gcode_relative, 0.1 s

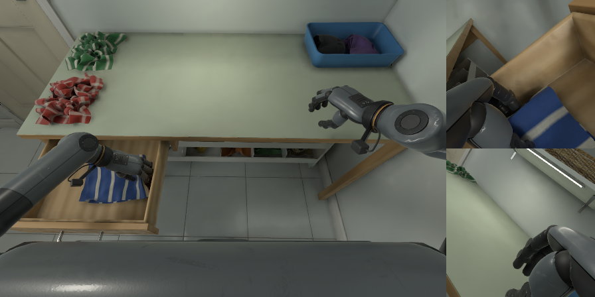R 469 -261 938, 32 14 -94, 86 36 35, 29, tips 17 24 123, 26 70 125, 6 70 125, -15 69 121. L 378 295 702, -1 -1 -100, -3 100 -1, 28, tips 17 -24 124, 25 -68 125, 6 -69 125, -15 -69 121. Base. Head 0 60. Camera 117 0 1370, 50 0 -87, 0 -100 0

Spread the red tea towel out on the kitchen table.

T1 G91 G1 X0.0 Y0.0 Z0.0 A0.0 B0.0 C0.0 S29.7
T2 G91 G1 X0.0 Y-0.5 Z3.0 A0.0 B0.0 C0.0 S28.1
